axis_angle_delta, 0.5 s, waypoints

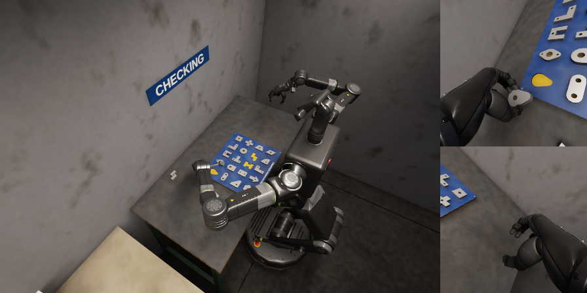R 327 -420 1065, 0 0 -100, 98 17 0, 49, tips 15 15 124, 24 79 125, 6 78 126, -10 41 66, -21 39 60. L 474 225 922, 0 1 -100, -77 64 0, 32, tips 14 -24 124, 25 -70 125, 6 -72 125, -10 -42 56, -22 -42 51. Base. Camera -47 797 2050, 37 -54 -76, -84 -54 -3

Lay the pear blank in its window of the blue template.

right position: 0.0 0.0 0.0; rotation: -0.62 0.78 0.08 0.3; thumb: 0.0 0.0 0.0; index: 0.0 0.0 0.0; middle: 0.0 0.0 0.0; little: 0.1 0.0 0.0
left position: -1.1 -6.9 -2.3; rotation: -0.02 0.00 -1.00 27.7; gripper: 1.7; thumb: 0.3 -2.4 -0.7; index: -0.2 1.2 -0.3; middle: -0.1 1.3 -0.4; ring: 0.0 -0.1 -0.1; little: 0.1 0.1 0.0
base: 0.0 0.0 0.0
